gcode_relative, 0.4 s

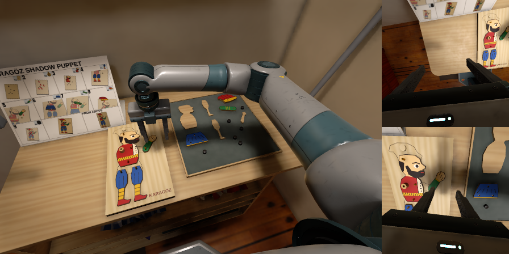R 562 -8 73, 0 0 -100, -12 -99 0, 65. L 529 410 296, 0 0 -100, 0 -100 0, 128. Base. Head -16 49. Camera 131 -19 603, 63 -18 -75, -28 -96 0

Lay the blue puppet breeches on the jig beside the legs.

T1 G91 G1 X-1.5 Y-25.2 Z-0.1 A0.0 B0.0 C16.8 S65.4
